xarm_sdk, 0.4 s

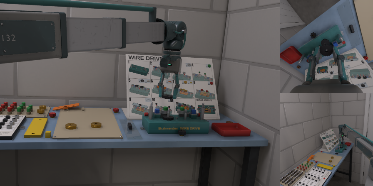R 578 -619 138, 0 1 -100, 48 88 0, 38. Base. Camera -416 -306 331, 96 -20 -19, -19 -98 6
arm.set_servo_cartesian([578.5, -618.8, 138.2, 179.8, -0.3, 151.1])
arm.set_gripper_position(337)
base.move(0.0, 0.0, 0.0)

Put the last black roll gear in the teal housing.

arm.set_servo_cartesian([588.1, -695.8, 110.2, 179.7, -0.1, 150.3])
arm.set_gripper_position(285)
